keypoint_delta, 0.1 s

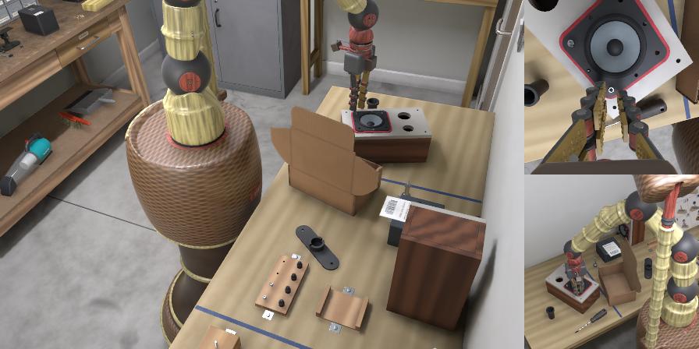R 232 789 1198, -1 100 -1, -63 -1 -77, 14. Base. Camera 935, -5 66 75, 100 7 0

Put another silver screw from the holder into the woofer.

R494473490500499500500499500 B500500500
